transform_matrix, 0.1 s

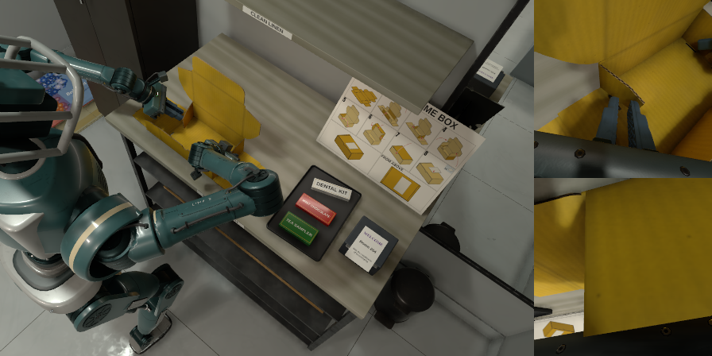R 514 -125 30, 67 2 -74, -4 100 -1, 3. L 501 106 53, 48 -51 -72, -73 -69 0, 14. Base. Camera -31 -596 1095, 45 27 -85, 64 -76 9
right matrix: -0.743 -0.036 0.669 0.514 -0.031 0.999 0.020 -0.125 -0.669 -0.006 -0.743 0.030; gripper: 0.003
left matrix: 0.489 -0.726 0.483 0.501 -0.522 -0.687 -0.505 0.106 0.699 -0.005 -0.715 0.053; gripper: 0.014
base: 0.000 0.000 0.000

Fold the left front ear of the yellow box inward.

right matrix: -0.743 -0.039 0.668 0.513 -0.033 0.999 0.022 -0.125 -0.669 -0.006 -0.744 0.026; gripper: 0.000
left matrix: 0.355 -0.859 0.368 0.492 -0.601 -0.511 -0.614 0.127 0.716 -0.003 -0.698 0.055
